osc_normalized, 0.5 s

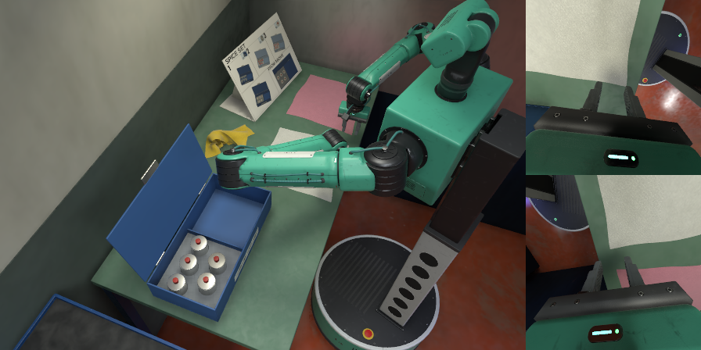R 381 -158 944, -1 -1 -100, 94 34 -1, 40. L 306 107 926, 0 0 -100, -95 -31 0, 40. Base. Camera -140 946 2135, 41 -46 -78, -75 -66 -1

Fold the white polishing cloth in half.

[-0.018, 0.107, -0.137, 0.000, 0.000, 0.000, 0.28, -0.077, -0.010, -0.037, 0.002, 0.000, 0.037, 0.27, 0.000, 0.000, 0.000]
